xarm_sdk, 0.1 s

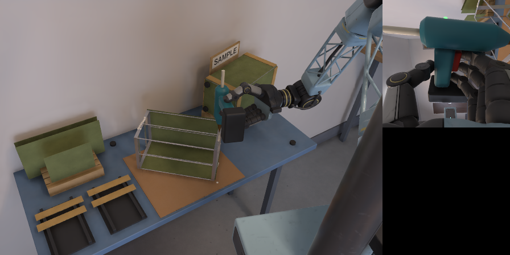R 595 126 312, -11 99 -1, -9 -2 -100, 46, tips 0 -35 176, 30 36 177, 0 35 178, -30 19 179. Base. Camera -243 426 986, 74 -16 -65, -19 -98 3
arm.set_servo_cartesian([594.8, 125.8, 311.9, -90.6, 5.3, 6.3])
arm.set_gripper_position(257)
arm.move_thumb(0.0, -34.6, 175.6)
arm.move_index(30.3, 35.7, 177.3)
arm.move_middle(0.0, 34.8, 177.6)
arm.move_ring(-30.3, 19.1, 178.7)
base.move(0.0, 0.0, 0.0)

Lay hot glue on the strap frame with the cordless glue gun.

arm.set_servo_cartesian([617.0, 118.8, 312.7, -90.5, 5.4, 6.1])
arm.set_gripper_position(176)
arm.move_thumb(0.0, -10.6, 168.2)
arm.move_index(30.3, 23.9, 174.8)
arm.move_middle(0.0, 25.6, 175.7)
arm.move_ring(-30.3, -5.9, 167.7)
base.move(-0.1, 0.0, 0.0)
